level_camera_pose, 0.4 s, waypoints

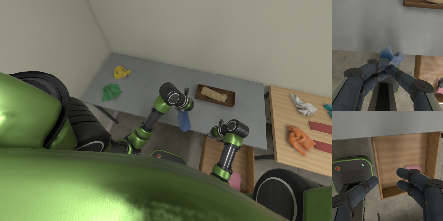R 328 798 164, 25 97 -7, 93 -26 -26, 30, tips 0 -24 146, 12 23 146, -12 23 146. L 99 644 305, 7 97 25, 96 0 -30, 0, tips 0 6 146, 12 -6 147, -12 -5 147. Base. Head 18 66. Camera 1823, 0 91 41, 100 0 0
R582699291525597493593474474030t500500500i500500500m500500500 L525661326507597525596500470000t500500500i500500500m500500500 B500500500 E500500

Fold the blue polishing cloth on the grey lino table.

R582700292525597493593474474030 L525661327508597525596500470000t500490495i500507497m500508497 B594544503
